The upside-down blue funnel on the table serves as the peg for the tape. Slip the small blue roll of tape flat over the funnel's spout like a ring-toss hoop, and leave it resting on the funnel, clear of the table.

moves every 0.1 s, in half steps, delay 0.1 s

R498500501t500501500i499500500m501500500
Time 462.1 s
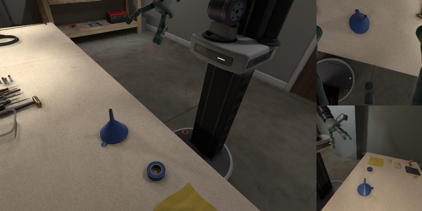C538 R494547400449580469449500586119t500431623i559534623m441534623e557461439

R497508495500496500500t500512500i490494500m510494500
R499520483503490501500
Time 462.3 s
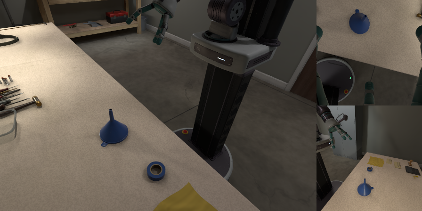C538 R494548400449580469448500586119t500433623i558534623m442534623e557461439

R499540465503482503500t500507500i497498500m503498500
R500556447506476504500t500508501i489493502m511493502
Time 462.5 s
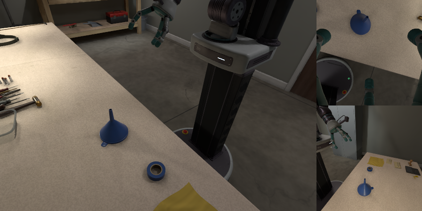C538 R494550398450580468445499583102t500442624i550529624m450529624e555461437

R502570433506470504500t500499500i498499500m502499500
R505578425509466505500t500499499i499499499m501499499
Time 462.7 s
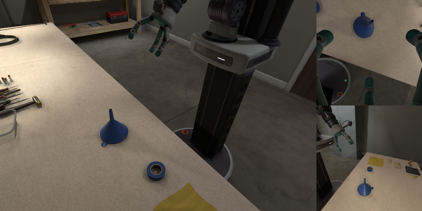C538 R494556392452580465437496578095t500446624i547527625m453527625e549463433

R510582421507464506500t500502500i496498500m504498500
R513582419507464506500t500518500i478487498m522487498
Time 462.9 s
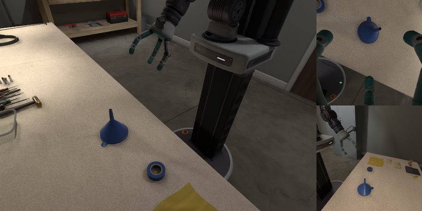C538 R494564384455581462429492570096t500444623i547527624m453527624e542466425

R516582420507466506500t500507500i493496500m507496500
R519584421507466506500t500494499i508505499m492505499
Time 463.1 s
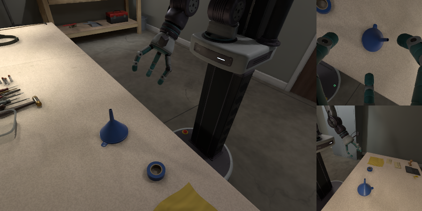C538 R496573376458581459421489560071t500454624i535520624m465520624e536472416

R521584422505466506500t500489499
R521584422506468508500
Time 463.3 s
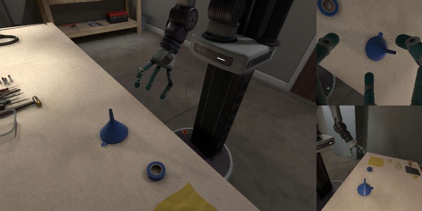C538 R497581369461581457415486551085t500448624i542524624m458524624e531478408

R522582424506468508500
R523584426506468508500
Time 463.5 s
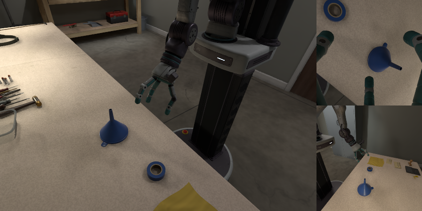C538 R499590361464581455410482540096t500445623i547527624m453527624e529486400

R524584427506470508500
R522586428505472506500
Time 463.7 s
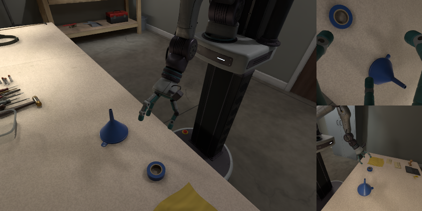C538 R501599353467582453407479530097t500444623i548528624m452528624e528494393

R519586432503474507500
R515586438504474509500
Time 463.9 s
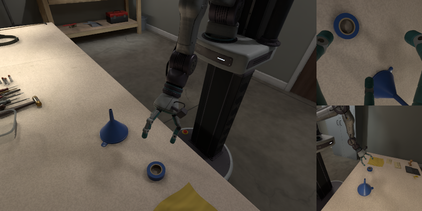C538 R503608346469582452405476520097t500444623i548528623m452528623e528503387

R510576451503478507500
R504562465503486505500
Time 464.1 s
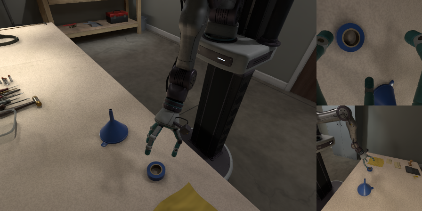C538 R505616340471582450404473512097t500444623i548528623m452528623e528512382

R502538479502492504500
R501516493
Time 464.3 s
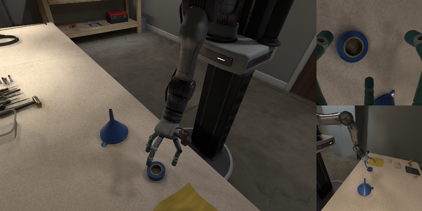C538 R505622337472582450404472507097t500444623i548528623m452528623e529519380

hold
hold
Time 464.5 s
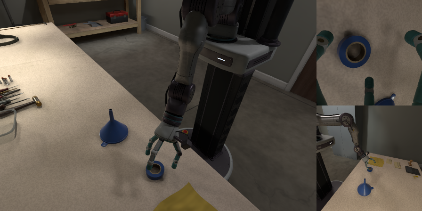C538 R505623336472582450404471506097t500444623i548528623m452528623e529522379

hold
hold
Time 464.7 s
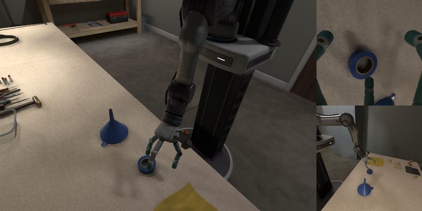C538 R505623336472582450404471506097t500444623i548528623m452528623e529522379

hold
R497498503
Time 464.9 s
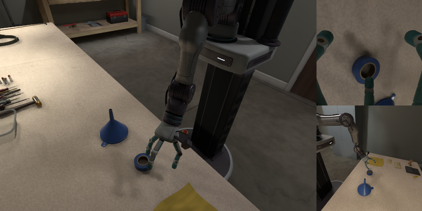C538 R505623336472582450404471506097t500444623i548528623m452528623e529522379

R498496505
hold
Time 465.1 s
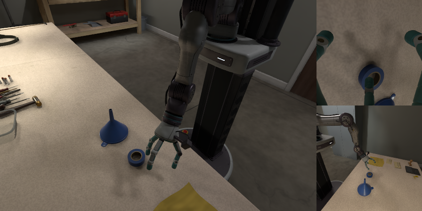C538 R505623336472582450404471506097t500444623i548528623m452528623e529522379

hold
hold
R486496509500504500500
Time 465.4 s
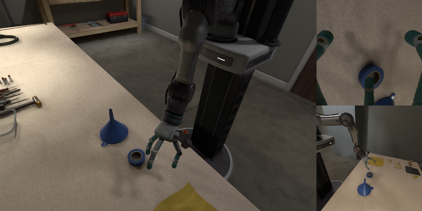C538 R505623336472582450404471507097t500444623i548528623m452528623e529521379

R470494516500508500500
R453498526500512500500
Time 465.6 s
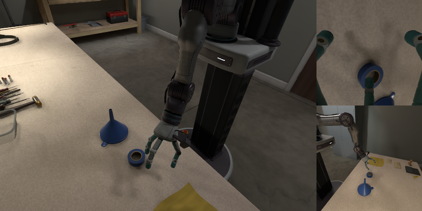C538 R503623337471582450405471508097t500444623i548528623m452528623e528521380

R443504533500514500500
R434516537500518500500
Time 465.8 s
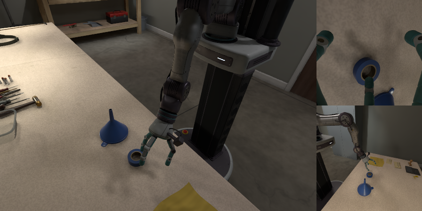C538 R499623339469582452405471512097t500444623i548528623m452528623e526521381

R432528538498518501500
R443538533498514501500
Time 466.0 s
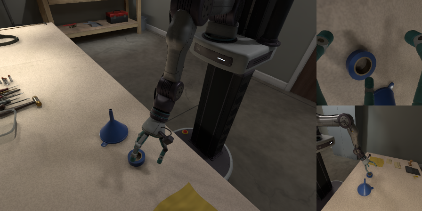C538 R492625342466582454406472518097t500444623i548528623m452528623e522523383

R459540526500510500500
R476536515
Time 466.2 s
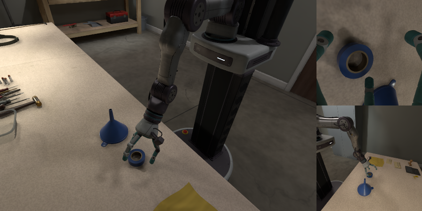C538 R487629345464582455407471522097t500444623i548528623m452528623e519527385

R491526509
R498514505
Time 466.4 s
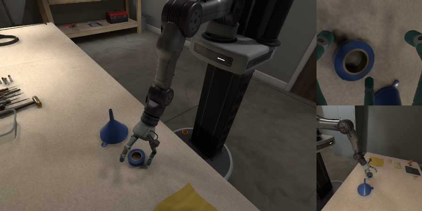C538 R485633346464582456407472524097t500444623i548528623m452528623e517531386

hold
hold
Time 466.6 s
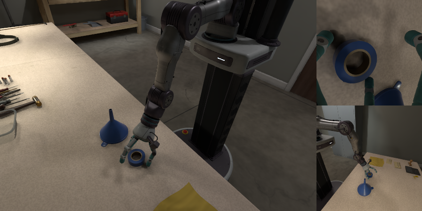C538 R485634346464582456407471524097t500444623i548528623m452528623e517533386

hold
R499498503t500516500m514492500
hold
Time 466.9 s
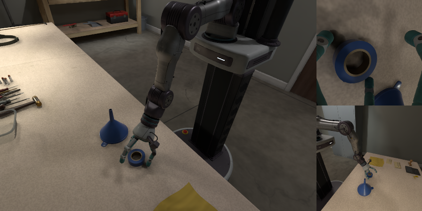C538 R485634346463582456407471524097t500445623i548528623m453527624e517533386

Rm512493500
hold
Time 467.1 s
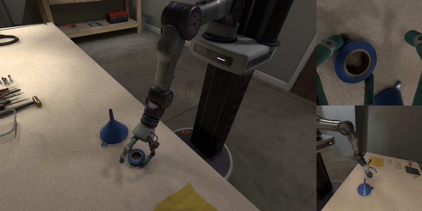C538 R485634346463582456407471524080t500458623i548528623m463521624e517533386

Rt500504499m505497499
Rt500509498m507496499
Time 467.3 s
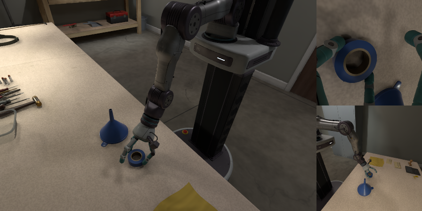C538 R485634346463582456407471524078t500459623i548528623m465520624e517533386

Rt500512497m509495498
Rt500513497m511494497
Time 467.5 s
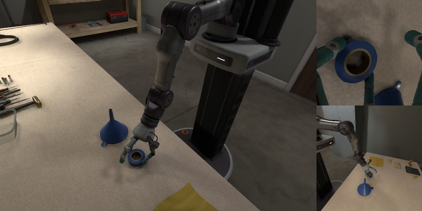C538 R485634346463582456407471524077t500461622i548528623m465520623e517533386

Rm513493497
Rt500510500m516491497
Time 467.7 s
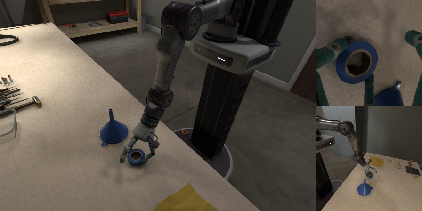C538 R485634346463582456407471524076t500463622i548528623m464521623e517533386

hold
hold
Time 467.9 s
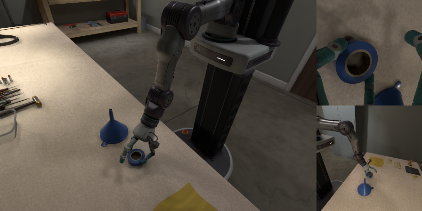C538 R485634346463582456407471524076t500462623i548528623m465520623e517533386

R497486503498502501500
R494472507
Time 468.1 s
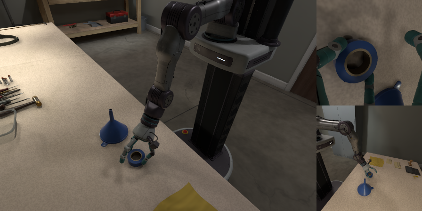C538 R485634346463582456407471524076t500462623i548528623m465520623e517533386

R490452511500504500500
R484434518500504500500
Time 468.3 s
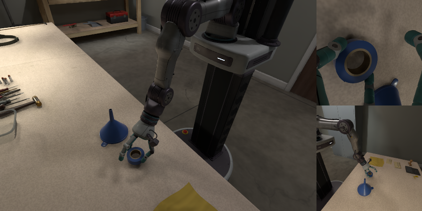C538 R484630347463582456407471525076t500462623i548528623m465520623e517530386

R474416530500508500500
R465406538500512500500
